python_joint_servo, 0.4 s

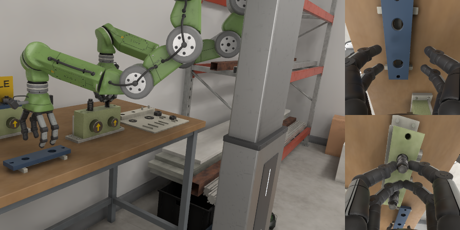R joints -32 13 46 47 130 134 -33, 507 73 141, 0 0 -100, -96 -27 0, 14, tips 18 -14 146, 18 15 146, -18 7 143, -18 -5 143. L joints 31 -6 41 69 132 131 -79, 437 414 68, 0 0 -100, 100 0 0, 70, tips 18 44 147, 18 -42 147, -18 -42 147, -18 43 147. Torso joints 837. Base. Camera -428 957 426, 54 -80 -25, -81 -58 9
right.servo_j([-0.563, 0.225, 0.800, 0.823, 2.271, 2.347, -0.582])
right.gripper.move(0.014)
right.move_thumb(0.018, -0.014, 0.146)
right.move_index(0.018, 0.015, 0.146)
right.move_middle(-0.018, 0.007, 0.143)
right.move_ring(-0.018, -0.005, 0.143)
left.servo_j([0.547, -0.097, 0.711, 1.202, 2.310, 2.288, -1.376])
left.gripper.move(0.070)
left.move_thumb(0.018, 0.044, 0.147)
left.move_index(0.018, -0.042, 0.147)
left.move_middle(-0.018, -0.042, 0.147)
left.move_ring(-0.018, 0.043, 0.147)
torso.move(0.837)
base.move(0.000, 0.000, 0.000)

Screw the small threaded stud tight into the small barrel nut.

right.servo_j([-0.542, 0.333, 0.610, 0.932, 2.237, 2.392, 0.332])
right.gripper.move(0.000)
right.move_thumb(0.018, -0.002, 0.141)
right.move_index(0.018, -0.003, 0.138)
right.move_middle(-0.018, -0.002, 0.139)
right.move_ring(-0.018, 0.004, 0.139)
left.servo_j([0.548, -0.098, 0.712, 1.203, 2.310, 2.289, -1.377])
left.move_thumb(0.018, 0.043, 0.147)
left.move_index(0.018, -0.043, 0.147)
left.move_middle(-0.018, -0.043, 0.147)
